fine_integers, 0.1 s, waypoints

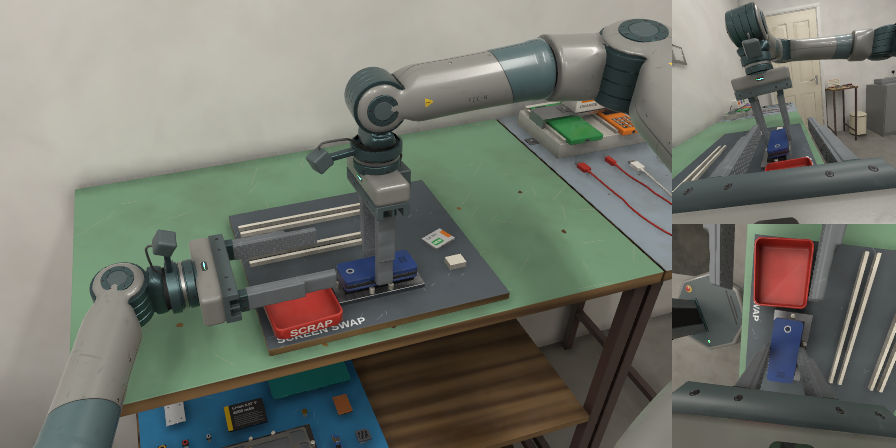R 595 -179 52, -8 3 -100, 92 -37 -9, 47. L 608 -79 112, -37 -93 0, -93 37 0, 85. Base. Camera 61 319 671, 63 -50 -60, -63 -78 -1
59464,-17881,5233,-25397,-17182,770,4733,60825,-7867,11172,9238,-13659,9255,8500,0,0,0

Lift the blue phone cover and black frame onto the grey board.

59462,-17864,8928,-25386,-17327,621,3732,60847,-7911,11140,9251,-13673,9244,8500,8,13,-1
